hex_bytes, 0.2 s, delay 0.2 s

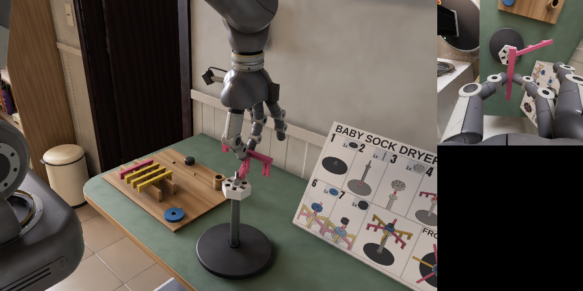R 62 352 670, 4 100 6, 60 -7 80, 6, tips 0 -16 175, 30 94 176, 0 13 177, -30 94 176. Base. Camera 1497, 0 46 89, 100 -1 0

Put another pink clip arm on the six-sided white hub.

78F7E2942802811890FFF800800800800800800800800800800800800800800800
